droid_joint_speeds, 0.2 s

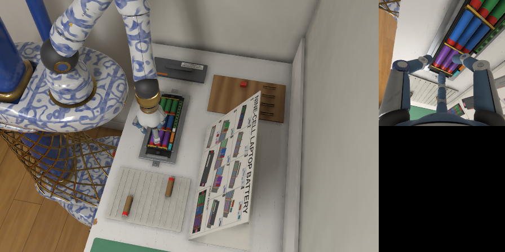R joints -28 33 -43 142 62 25 -69, 344 -60 65, 1 -1 -100, 100 -1 1, 46, tips 0 -30 147, 28 16 147, -27 16 147. Torso joints 573. Base. Camera 566 -728 1213, -8 53 -85, 99 17 2

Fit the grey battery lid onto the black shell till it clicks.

[-0.05, -0.03, -0.06, 0.00, -0.07, 0.02, 0.07, 0.68, 0.000, 0.000, 0.000, 0.000, 0.000, 0.000, 0.000, 0.000, 0.000, 0.000, 0.000, 0.000, 0.00]
